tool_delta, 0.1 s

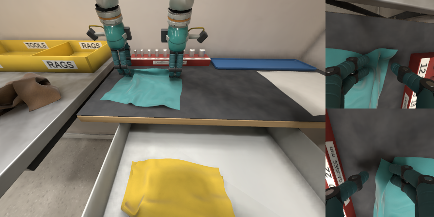R 43 179 398, 1 97 25, -4 25 -97, 35, tips 0 -27 146, 12 25 147, -12 26 147. L -135 176 414, 1 97 25, 2 -25 97, 35, tips 0 27 145, 12 -26 147, -12 -26 146. Base. Head 2 44. Camera 1046, 0 69 72, 100 0 0

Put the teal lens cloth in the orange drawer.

R500499494500500500499t500500500i500499500m500500500 L500501495501500500500t500500500i500500500m500499500 B500500500 E500500
